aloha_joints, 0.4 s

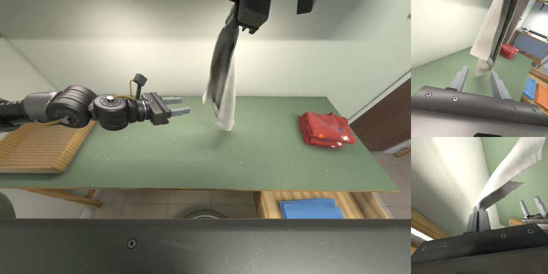R joints 140 20 -96 113 -70 1 99, 538 -60 1273, 70 25 -67, -71 11 -70, 3. L joints 86 53 -93 136 -17 -27 -86, 494 82 1055, 53 -78 -34, -83 -56 0, 51. Torso joints 697. Base. Head 0 54. Camera 123 0 1383, 58 0 -81, 0 -100 0
[1.504, 0.927, -1.617, 2.380, -0.299, -0.479, -1.501, 0.46, 2.449, 0.357, -1.673, 1.965, -1.221, 0.024, 1.725, 0.02, 0.697, 0.000, 0.000, 0.000, 0.001, 0.951]

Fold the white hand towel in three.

[1.499, 0.925, -1.617, 2.382, -0.295, -0.490, -1.508, 0.46, 2.449, 0.358, -1.672, 1.973, -1.222, 0.013, 1.750, 0.00, 0.697, 0.000, 0.000, 0.000, 0.003, 0.950]
